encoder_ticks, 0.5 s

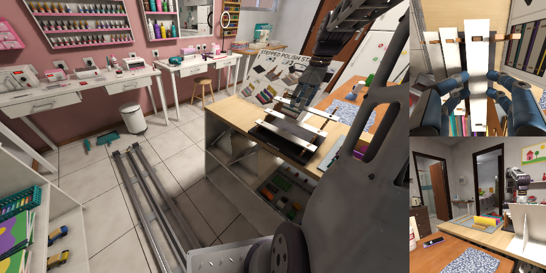R joints 31 21 92 -1 69 27, 787 -285 134, -2 -1 -100, 54 -84 0, 29, tips 19 -22 145, 18 23 145, -18 23 145, -18 -22 145. Torso joints 227. Base. Camera 333 178 407, 75 -11 -66, -14 -99 0
2401,2283,3089,2038,2828,2350,29,19,-22,145,18,23,145,-18,23,145,-18,-22,145,227,0,0,2048

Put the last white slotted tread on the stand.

2401,2285,3094,2038,2821,2350,14,19,8,131,18,-21,120,-18,-21,120,-18,21,120,227,0,0,2048
